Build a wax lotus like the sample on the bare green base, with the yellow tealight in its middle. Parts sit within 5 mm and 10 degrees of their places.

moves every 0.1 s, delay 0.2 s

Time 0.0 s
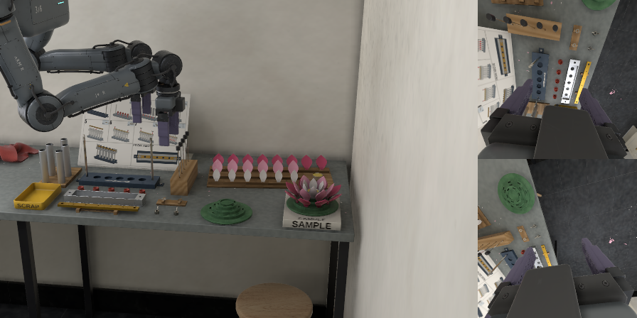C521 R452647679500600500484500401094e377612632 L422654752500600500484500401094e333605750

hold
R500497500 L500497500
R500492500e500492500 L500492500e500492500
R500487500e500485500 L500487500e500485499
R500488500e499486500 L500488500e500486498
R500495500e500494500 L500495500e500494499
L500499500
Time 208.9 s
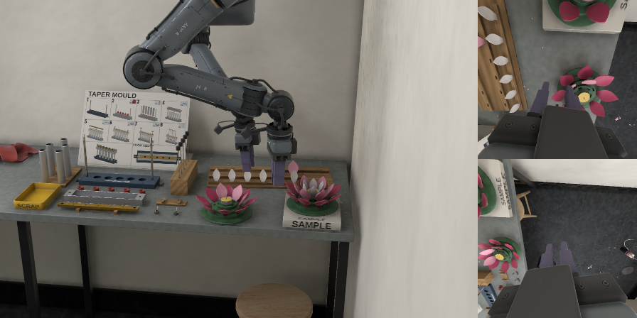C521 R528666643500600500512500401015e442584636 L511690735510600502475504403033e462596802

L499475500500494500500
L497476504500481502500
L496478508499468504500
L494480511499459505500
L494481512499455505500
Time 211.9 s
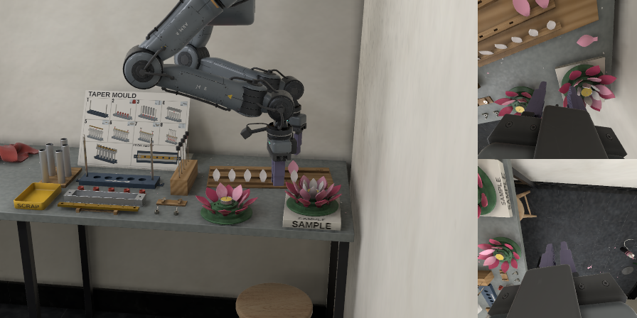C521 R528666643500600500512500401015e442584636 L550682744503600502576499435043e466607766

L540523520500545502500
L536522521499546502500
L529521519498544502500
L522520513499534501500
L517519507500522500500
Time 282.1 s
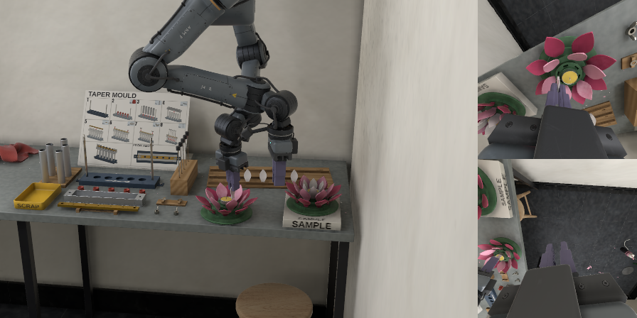C521 R529666643500600500512500401015e444587640 L500701712509599514426497567004e513606778

L500507500
L500504500
hold
hold
hold
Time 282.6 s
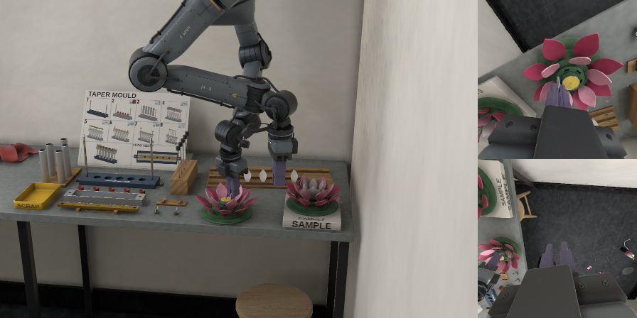C521 R529666643500600500512500401015e444587640 L500705712508599514426497567004e515606776

L500501500
L500502500
L500503500
L500503500
hold
L499501501
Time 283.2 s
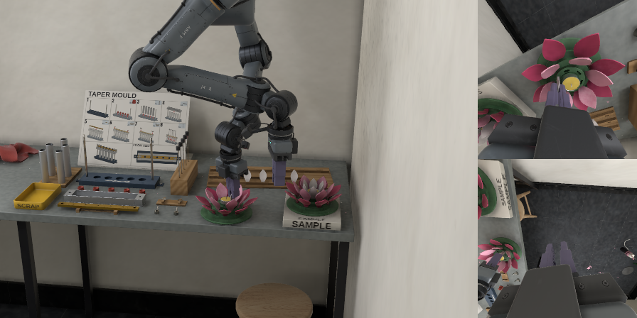C521 R529666643500600500512500401015e444587640 L500706712509599514426497567004e515606775

hold
L499502502
hold
L500502502
L501502503
hold
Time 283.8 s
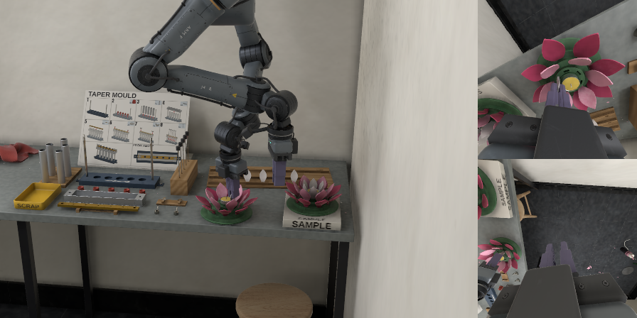C521 R529666643500600500512500401015e444587640 L500706712509599513426497567004e515606776

L501501501
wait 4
L501501501
hold
L501500502
hold
hold
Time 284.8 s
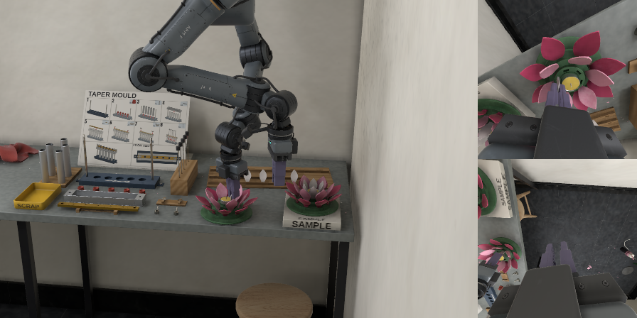C521 R529666643500600500512500401015e444587640 L500706712508599513426497567004e516605776

L502501499505500500500
L502502498510501501500
L502503497512501502500
L501504497511500502500
L501504498507500502500
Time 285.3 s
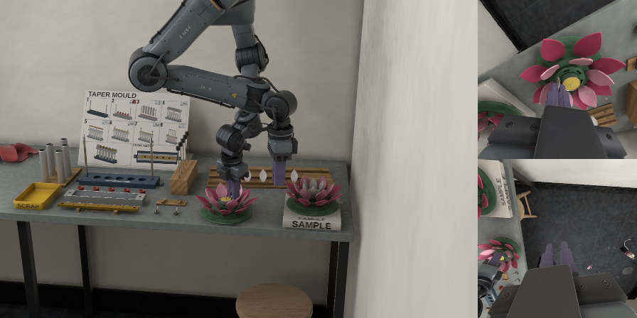C521 R529666643500600500512500401015e444587640 L500707711506597525427488567004e509608769

L501503499504500502500
hold
hold
hold
L501500500500500500510
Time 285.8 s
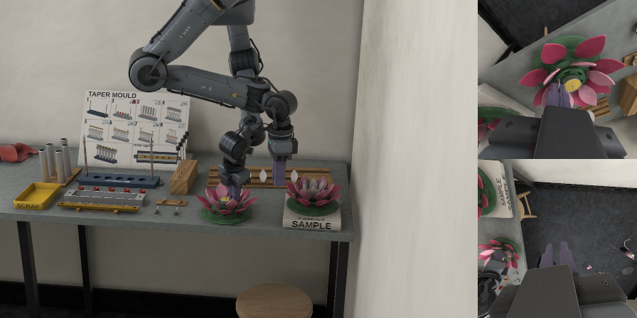C521 R529666643500600500512500401015e444587640 L500708711503595532427480565004e506609763

hold
hold
hold
L500499499
L499491496
L499483495
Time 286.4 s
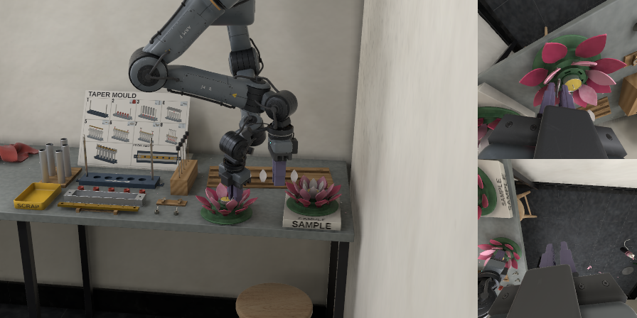C521 R529666643500600500512500401015e444587640 L501708711503595532427480565014e506609763

L498478502500498500500
L497477512499494500500
L496485529498482501500
L495495544498469502500
L495500551497461503500
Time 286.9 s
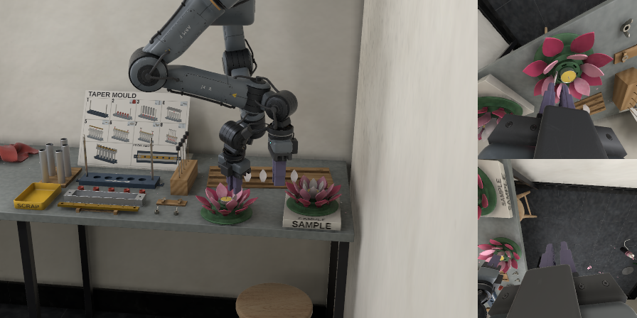C521 R529666643500600500512500401015e444587641 L499698713500595530422481560014e496610774

L494501550496457503500e468485552
L495501549495456502500e470480550
L496500548495455501500
L497500548495455500500
L498500547496455499500
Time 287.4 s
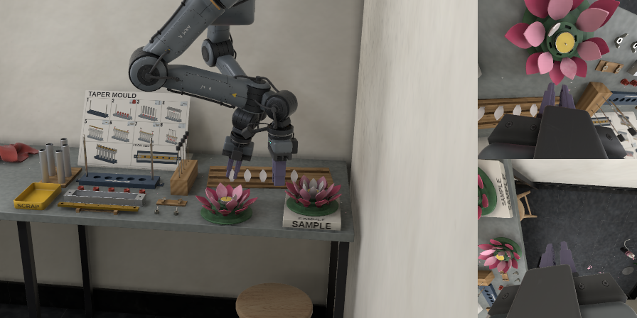C521 R529666643500600500512500401015e444587641 L496698743477597511404479481014e478601801

L500501547496454498500
L501501545496454497500
L502502542497454496500
L502504537497455496500
L502508530498459496500
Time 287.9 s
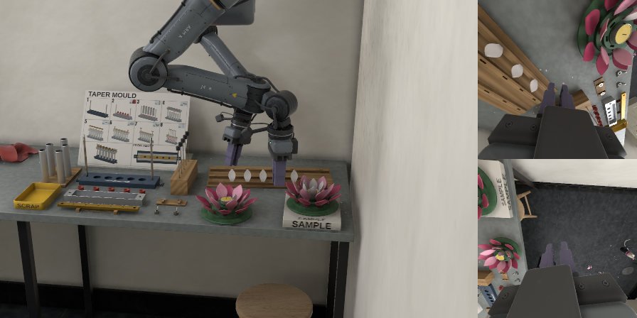C521 R529666643500600500512500401015e444587641 L496698766482597486445478420014e462583820

L502512523499466496500
L501514512499480497500
L500513504500493499500
L500508500
L500503499500500500500
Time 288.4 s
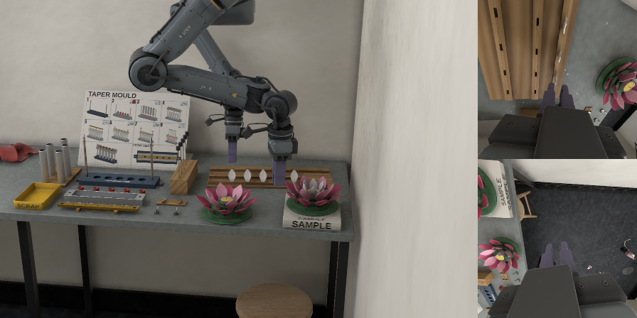C521 R529666643500600500512500401015e444587641 L497703778499597477497477403014e454578820

hold
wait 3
L499500500
hold
hold
hold
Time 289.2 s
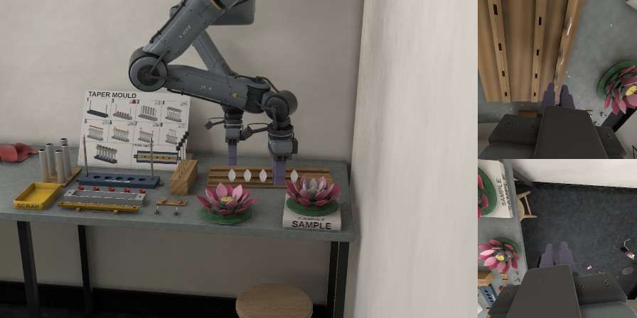C521 R529666643500600500512500401015e444587641 L497705778499597477498477403014e454579820

L500507498
L500514497
L501517495
L501516497
L500512497
L500508498
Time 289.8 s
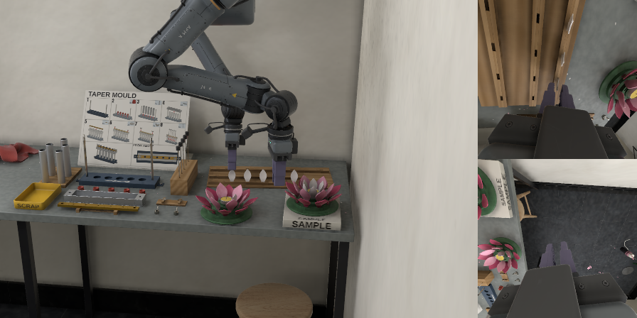C521 R529666643500600500512500401015e444587641 L497712777499597477498477403014e455584815

hold
L500501500
hold
hold
L500500500500500500486
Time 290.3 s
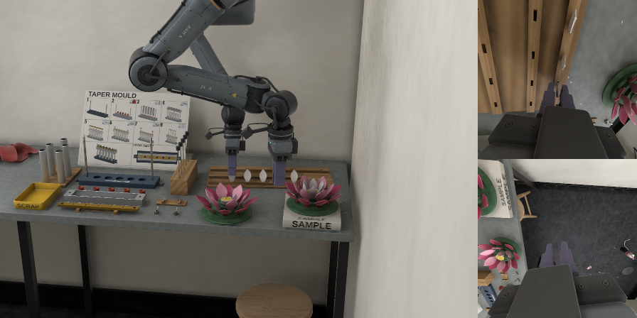C521 R529666643500600500512500401015e444587641 L497714776499597477498477403014e456585814

hold
hold
hold
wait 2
L500498500
L500491500
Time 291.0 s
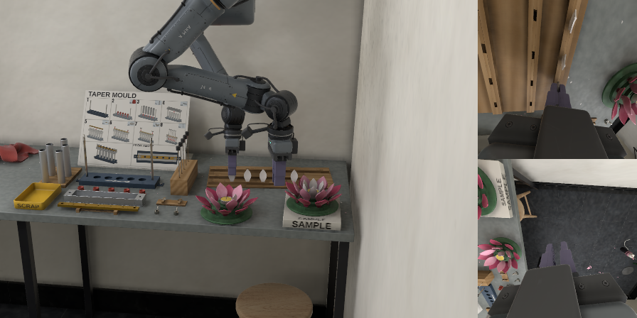C521 R529666643500600500512500401015e444587641 L497714776499597477498477403004e456585814

L500482500
L500472500e496481517
L500464498500501500500
L502459489501505499500
L504460477502511499500
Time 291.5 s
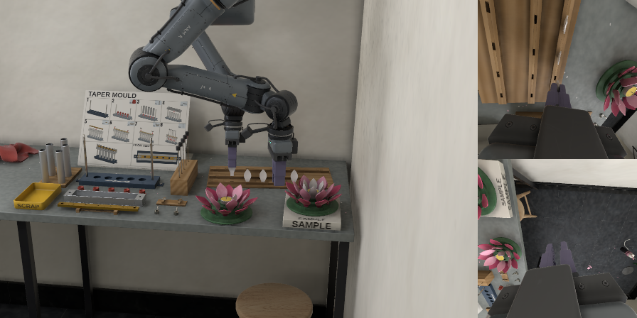C521 R529666643500600500512500401015e444587641 L497700776499598478496478402004e454578821

L506474462503518498500
L508489451504524497500
L507498445504531496500
L505500445504538495500
L502500446504541493500
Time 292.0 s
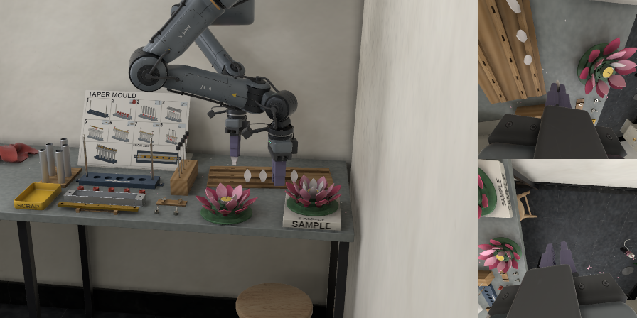C521 R529666643500600500512500401015e444587641 L500690755497599485459485410004e456582818

L499500446502540493500e530525485
L498500451500535494500
L499499456500529494500
L498499462500521496500
L500501469499514497500
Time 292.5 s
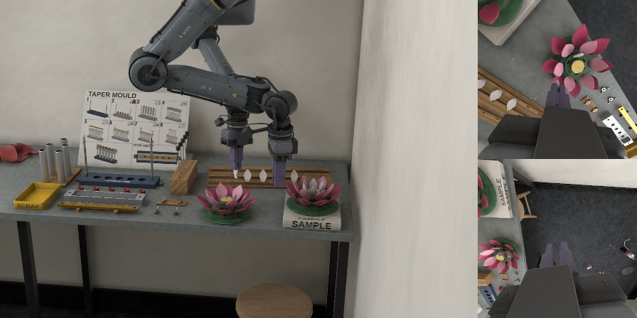C521 R529666643500600500512500401015e444587641 L500690725500600490408496460004e471595808

L501506482499508499500
L500510494
L500507499
hold
L500501501
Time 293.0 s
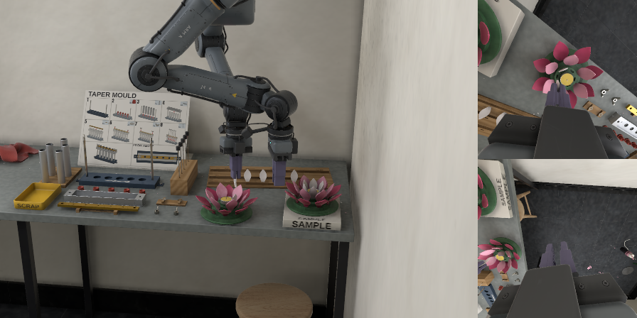C521 R529666643500600500512500401015e444587641 L500693718500599489405497470004e476600802

hold
L499501500
L499507500
L499514501
L499518501
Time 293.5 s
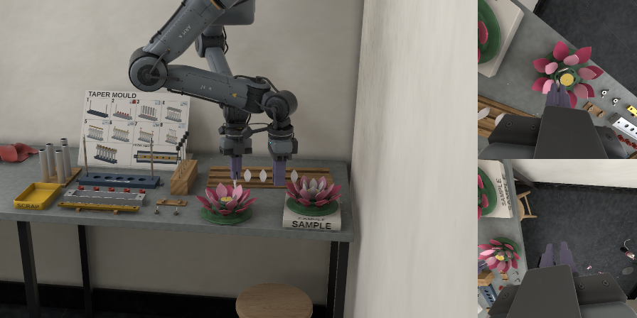C521 R529666643500600500512500401015e444587641 L500695718500599490405497469004e476600802

L499519501499500500500
L500517500
L500513501
L500509500
L500506500
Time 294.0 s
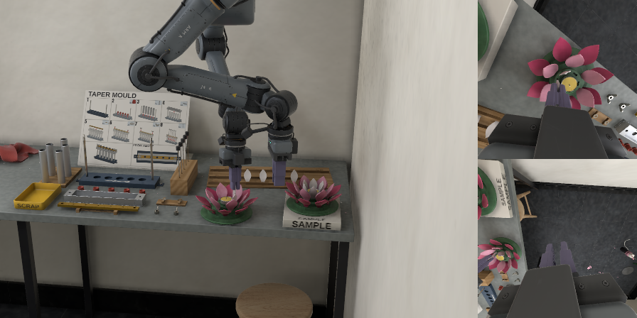C521 R529666643500600500512500401015e444587641 L500704719500599489405497469004e477602799

L500504499
L500503500
L499501500
L498501500
hold
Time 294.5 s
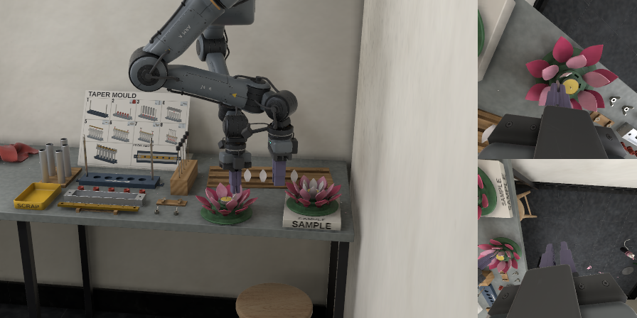C521 R529666643500600500512500401015e444587641 L500706719501599489405497469004e477602798

L498502500
L499501501
L499501501
L499501502
L499501502
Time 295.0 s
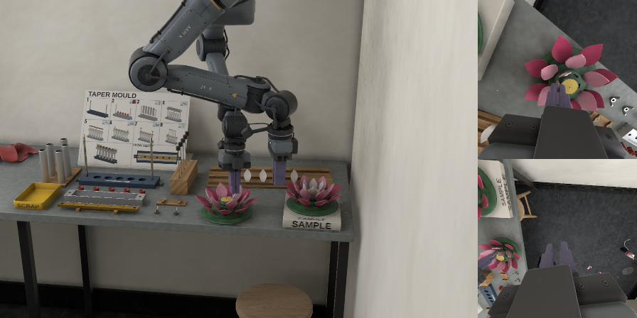C521 R529666643500600500512500401015e444587641 L499706719501599489405497469004e477602798

hold
hold
L501502500502500505500
L503503499504500510500
L503503499505500511500
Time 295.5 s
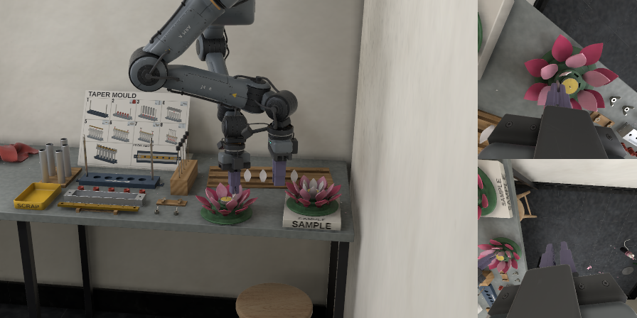C521 R529666643500600500512500401015e444587641 L500707719496599490405493469004e477603797

L503503499504500510500
L502503500501500508500
L502503500500500505500
hold
hold
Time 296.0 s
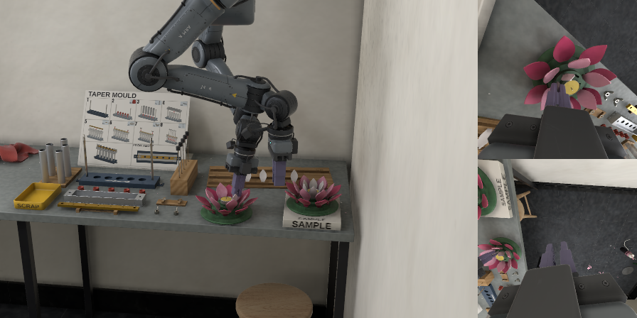C521 R529666643500600500512500401015e444587641 L501708719482598494407481469004e475606787

hold
L500500500499500500510
hold
hold
hold
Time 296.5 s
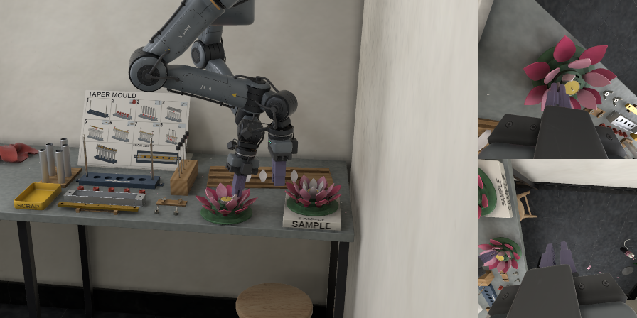C521 R529666643500600500512500401015e444587641 L501708719481598493407480469006e475606787

L501499500
L502492501
L503484502
L505478507
L505477515500499500500
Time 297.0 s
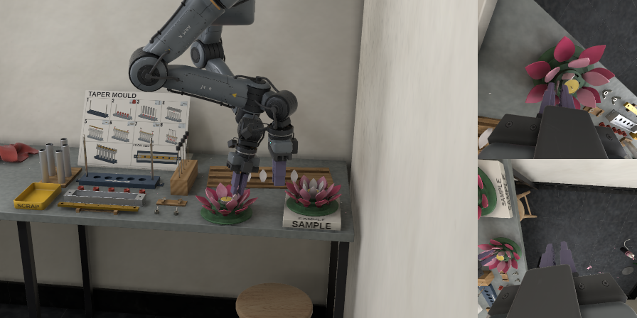C521 R529666643500600500512500401015e444587641 L502703719481598493407480469014e473605788

L502485530500495499500
L498494544499489499500
L494499552499481499500
L493500552498474499500
L497500549497467500500
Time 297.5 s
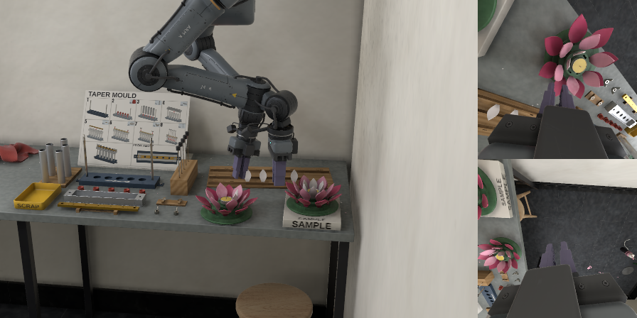C521 R529666643500600500512500401015e444587641 L502698737484598489413481454014e463597800

L504500549498462501500
L512501548499460502500
L518501546500461503500
L520502542500466503500
L519504536500472503500
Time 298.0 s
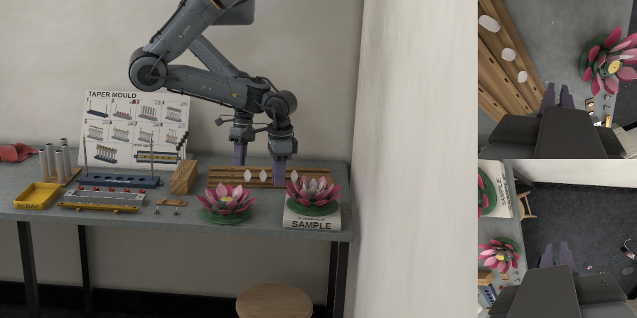C521 R529666643500600500512500401015e444587641 L505698764494598479464478409014e452587809

L512509529500480502500
L507512521500487500500
L502513512500493500500
L501513504
L501508500
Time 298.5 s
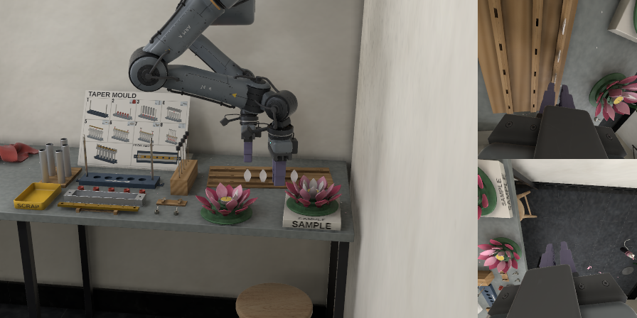C521 R529666643500600500512500401015e444587641 L511703778499597477498477403014e452588807

hold
hold
hold
L499507498
L499515496
L500517495
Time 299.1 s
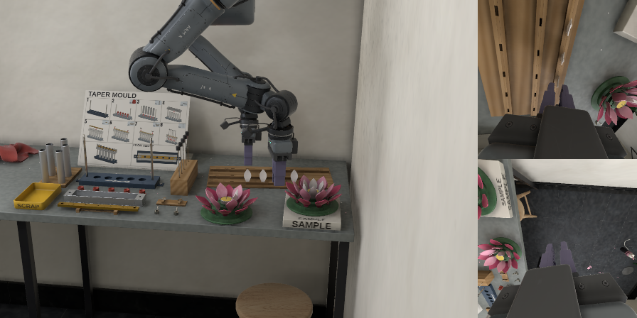C521 R529666643500600500512500401015e444587641 L511706778499597477498477403014e453590806

L500515496
L500512498
L500509498
hold
hold
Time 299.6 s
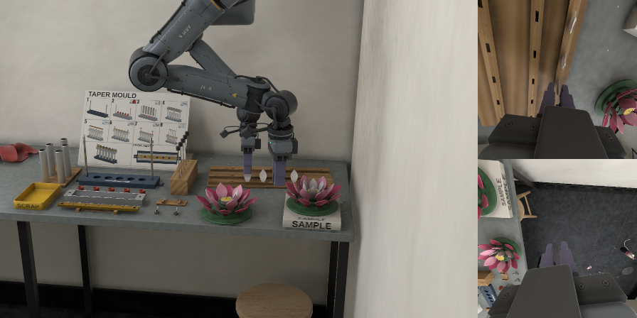C521 R529666643500600500512500401015e444587641 L511713776499597477498477403014e456593803

hold
hold
L500500500501500500486
hold
L500500500500500500500
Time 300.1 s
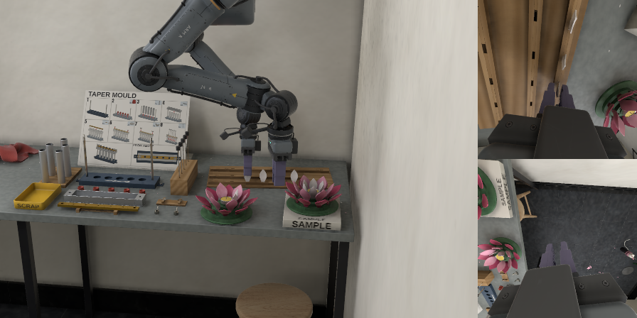C521 R529666643500600500512500401015e444587641 L511714776499597478498478403014e456593803

hold
hold
hold
L500499501
L500492500
L500483500
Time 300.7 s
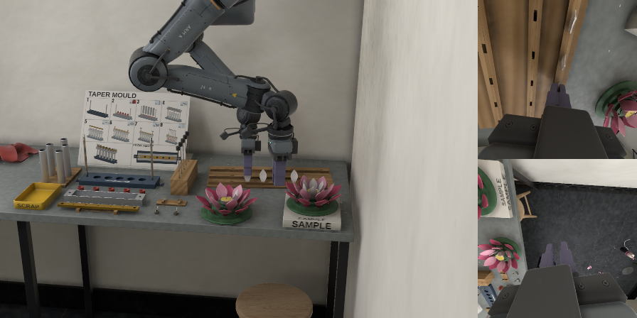C521 R529666643500600500512500401015e444587641 L511714776499597478498478403004e456593803

L500472500
L499464498
L498459490501499500500
L496460479501499499500
L493473464502499498500
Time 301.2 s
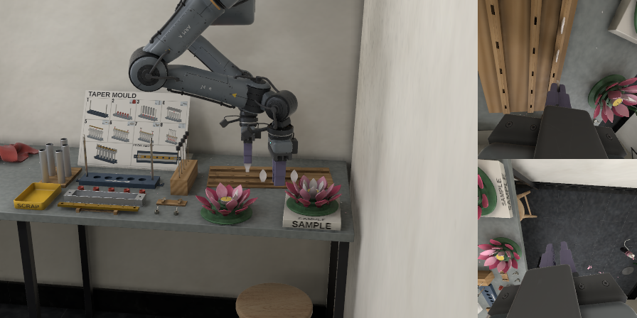C521 R529666643500600500512500401015e444587641 L511697774500598479498479402004e449586807

L491489453504500498500
L489497447505502497500
L487499449506504496500
L483500451507507495500
L480500452506509495500e512511498
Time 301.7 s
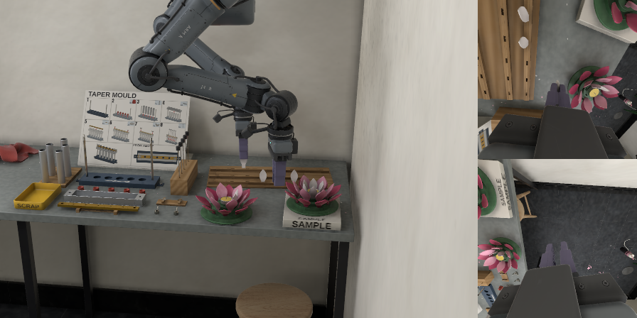C521 R529666643500600500512500401015e444587641 L505690750504599486495486401004e441586800

L480499457505509496500e517515496
L482500463505508497500e516517489
L486500468504505498500e513516484
L491501473502502498500
L496506484501501499500
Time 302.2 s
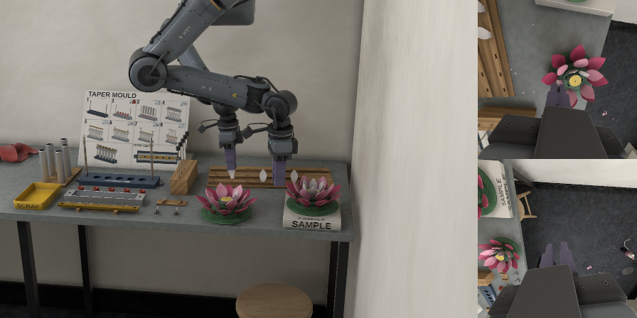C521 R529666643500600500512500401015e444587640 L495690727509599494479496402004e448593796

L498510495
L500508500
hold
L500500500
hold
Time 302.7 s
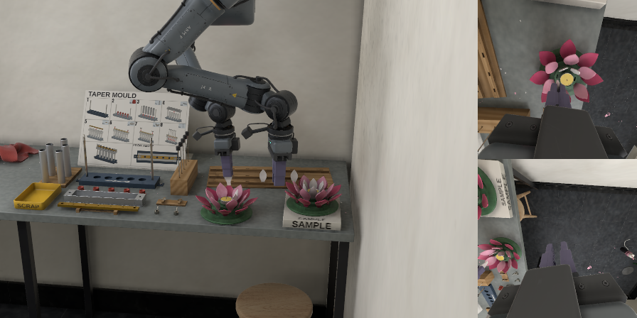C521 R529666643500600500512500401015e444587640 L494693723509599495479497402004e449595792

L500501500
L500507500
L500514500
L499518499499500499500
L499519499
L499517500
